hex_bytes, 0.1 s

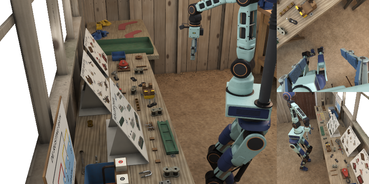R 313 731 1878, 0 100 0, 22 0 98, 124. Base. Camera 1007, -2 46 89, 100 3 0

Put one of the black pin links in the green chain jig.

8D98AB8B08067FC7E42CF800800800
